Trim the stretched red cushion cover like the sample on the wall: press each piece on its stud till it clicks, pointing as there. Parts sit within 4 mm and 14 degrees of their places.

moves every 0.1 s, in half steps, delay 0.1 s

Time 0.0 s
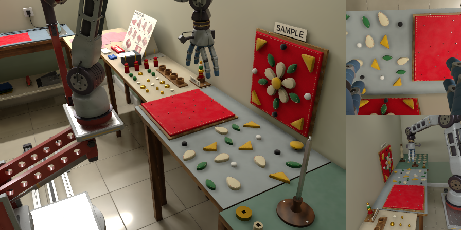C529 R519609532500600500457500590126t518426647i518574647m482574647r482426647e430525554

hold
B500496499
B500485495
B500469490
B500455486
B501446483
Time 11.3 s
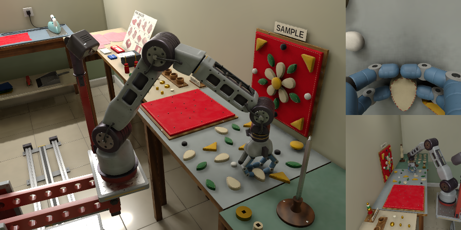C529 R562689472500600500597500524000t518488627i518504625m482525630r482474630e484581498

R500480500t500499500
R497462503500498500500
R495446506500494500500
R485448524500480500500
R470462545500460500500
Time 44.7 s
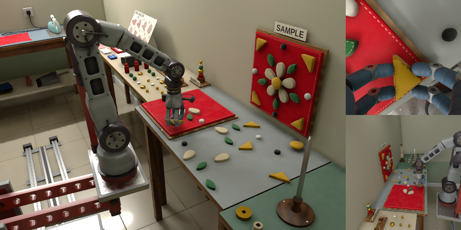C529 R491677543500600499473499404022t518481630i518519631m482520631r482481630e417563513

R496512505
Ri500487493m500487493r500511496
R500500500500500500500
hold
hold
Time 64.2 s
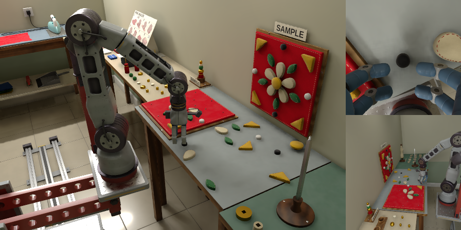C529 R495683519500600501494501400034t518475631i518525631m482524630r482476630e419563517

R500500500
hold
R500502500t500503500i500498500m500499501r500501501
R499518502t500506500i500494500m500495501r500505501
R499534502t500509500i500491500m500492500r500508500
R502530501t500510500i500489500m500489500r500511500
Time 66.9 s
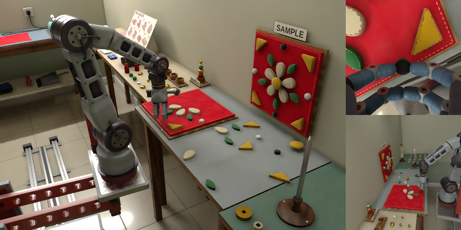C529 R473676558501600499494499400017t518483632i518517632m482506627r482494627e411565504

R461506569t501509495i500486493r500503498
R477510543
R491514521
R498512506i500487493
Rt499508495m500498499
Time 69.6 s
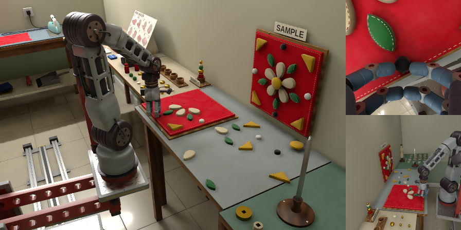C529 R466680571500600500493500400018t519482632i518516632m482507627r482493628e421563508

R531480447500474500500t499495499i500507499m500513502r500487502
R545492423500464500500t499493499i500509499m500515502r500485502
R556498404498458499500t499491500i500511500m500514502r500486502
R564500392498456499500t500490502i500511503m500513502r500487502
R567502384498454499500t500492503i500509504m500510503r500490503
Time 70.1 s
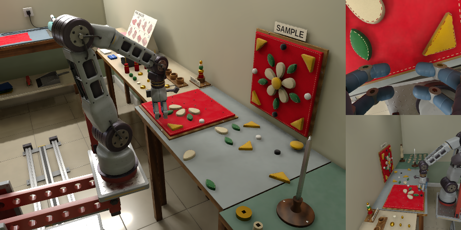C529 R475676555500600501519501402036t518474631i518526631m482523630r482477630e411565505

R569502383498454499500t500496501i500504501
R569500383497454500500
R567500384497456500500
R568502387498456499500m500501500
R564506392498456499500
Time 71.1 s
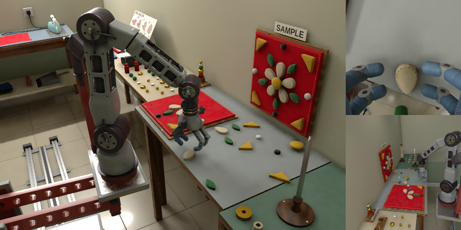C529 R506681504499600501580501440051t518467632i518533633m482533633r482467633e431563516

hold
hold
hold
R502518501t500504498i500497498m500497498r500503498
R502534501t500507498i500493498m500493498r500506498
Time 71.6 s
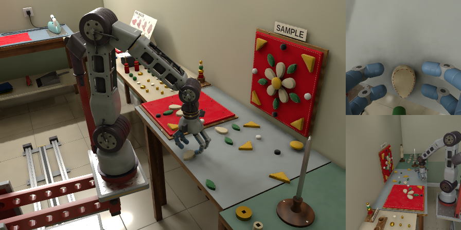C529 R506683503501600500581499441051t518467632i518533633m482533633r482467633e432563516

R502532501t500510498i500490498m500490498r500509498
R500516500t500509499i500490499m500489499r500510499
R500506500t500506500i500489500m500489500r500511500
Ri500495500m500501500r500499500
Rt500503500i500495500r500499499
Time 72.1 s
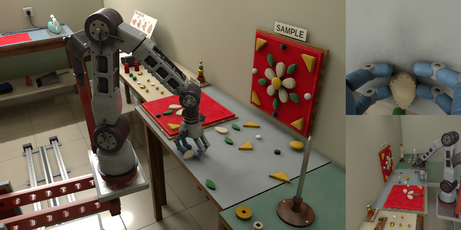C529 R506688503500600500581500441027t518478630i518522631m482525631r482474631e437563515

Rt500501500i500497500m500501499
Rt500502500
Rt500502500
hold
Rt500502500
Rt500502500
Rt500498499i500497498m500497499r500503499
Rt500500498i500494497m500494498r500506498
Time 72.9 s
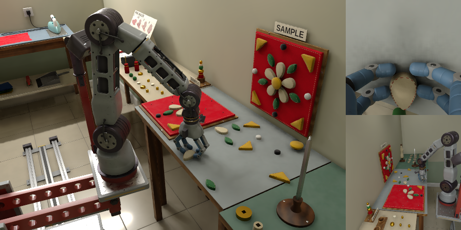C529 R506689503500600500581500441018t518483630i518516631m482527630r482473630e437563515

Rt500500499
Rr500505499
hold
R500494500
R500482500
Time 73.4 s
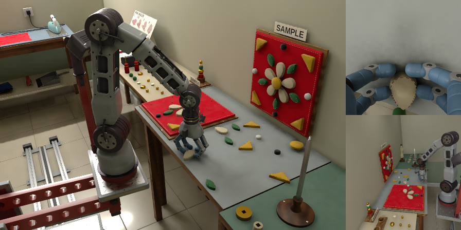C529 R506688503500600500581500441012t518483629i518511628m482525630r482474630e437563515

R500464503
R499448507i500499500m500495499r500505498
R498448524500494503500t500501499i500498499m500494498r500506497
R498460550500486503500t500502499i500498499m500493497r500507497
R498476581500478500500i500497499m500492497r500508497
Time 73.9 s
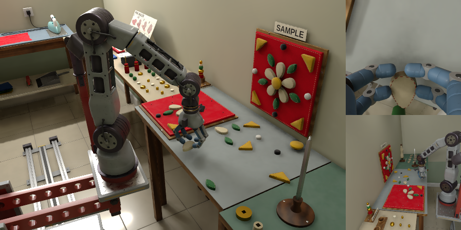C529 R506679505500600500581500442011t518483629i518510628m482525630r482474630e429563517

R496490608501474498500t500502500i500497499m500491497r500509497
R493498627500474500500t500502499i500497499m500490496r500510496
R494502633500474500500m500489496r500511496
R494502635502472501500t500502499i500498499
R493502637503472500500i500498498m500488495r500512495
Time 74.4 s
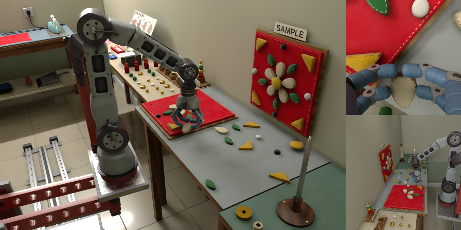C529 R505675538500600499593499464004t518486628i518506626m482525630r482474630e427563517

R493502637503472500500i500498499
R494500635502472501500
R494502635502472501500
R493502637503472500500
R494502635504472501500
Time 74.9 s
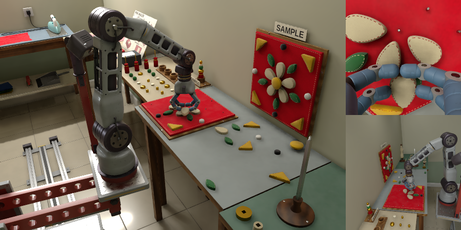C529 R502675574500600499599500490001t518487627i518504625m482525630r482474630e437564524

R495502631502472501500
R495504616502474501500
R496506590502478501500
R497508560503484500500
R500512531
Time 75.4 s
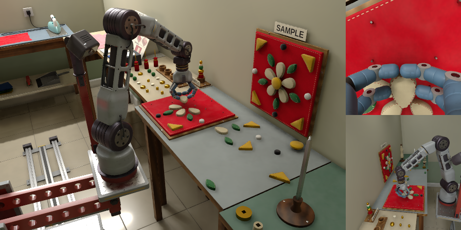C529 R501676604500600499599500513000t518487627i518504625m482525630r482474630e447568540

R501512511
hold
hold
hold
R502510501
R502520501
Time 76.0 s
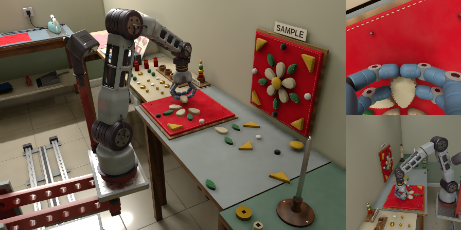C529 R501678606500600500599500514000t518487627i518504625m482525630r482474630e449569543

R502522501
R500518500
R500526500
R500532500
R502526501
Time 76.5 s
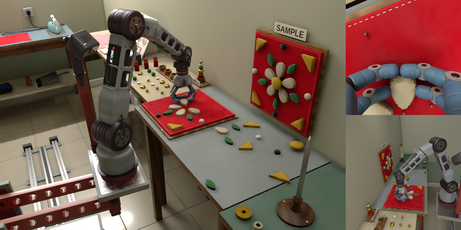C529 R501683606500600500599500514000t518487627i518504625m482524630r482474630e451570545

R500520503
R499504502m500489498
R500490503r500513499
R502488501r500513498
Rm500488495
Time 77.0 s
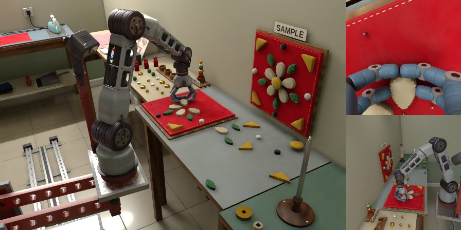C529 R501683606500600499599500514000t518487627i518504625m482525630r482474629e450570545

Rr500513495
hold
Ri500501500
R500500503t500496501i500506502m500492496r500509496
Rt500489503i500517505m500499499r500503499
R500490503t500485504i500523505m500504500r500498500
R501478498500498500500t500488503m500505500
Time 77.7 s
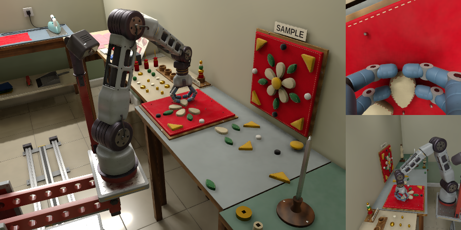C529 R501682606500600500599500514011t518483628i518510627m482524630r482474631e450569545

R506468487i500511501r500497500
R515466473500496500500t500498500
R528478448500494500500r500499500
R540492421500490500500t500500499
R550498399499490502500
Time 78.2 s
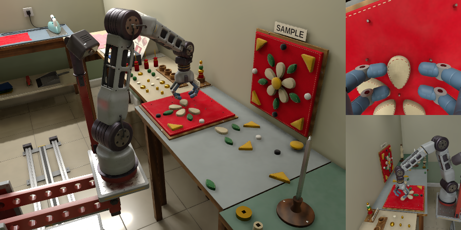C529 R504676600500600500598500517041t518471631i518528630m482529630r482471631e448568540

R558498387499490502500
R561500382500488500500
R561500382498488499500
R560500381498488499500
R560502381498488499500
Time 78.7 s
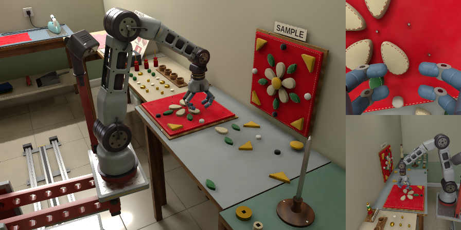C529 R519675571499600501596500527041t518471630i518528630m482529630r482471631e449566530

R560502381498488499500
R560502384497488500500
R559500385497488500500
R557502391498490499500
R546516411498490499500
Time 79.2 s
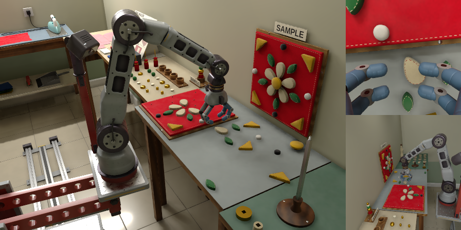C529 R535675539499600501592500538041t518471630i518528630m482529630r482471631e455567523

R534530434498492499500
R521534463
R510528482498498499500
R504516495
hold
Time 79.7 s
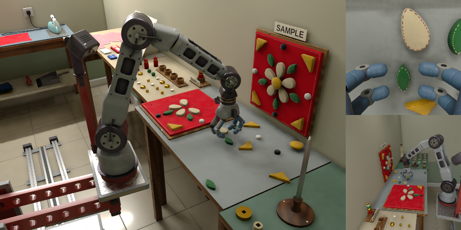C529 R543681524500600501590500543041t518471630i518528630m482529630r482471631e464569519

hold
R499520502t500502500i500498500m500499500r500502500
R499538502499502502500t500505500i500495500m500495500r500505500
R500534500t500509500i500492500m500492500r500508500
R500516500t500510500i500490500m500489500r500510500
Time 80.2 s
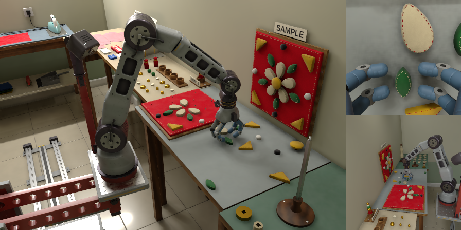C529 R543686524500600500590500543037t518473630i518527630m482527630r482473630e466570519

Rt500508500i500489500m500489500r500511500
R500502500t500506500i500495500m500493500r500505500
Rt500505500i500495500m500501500r500499500
Rt500494499i500499499m500497498r500503498
Rt500496499i500495498m500493497r500508497
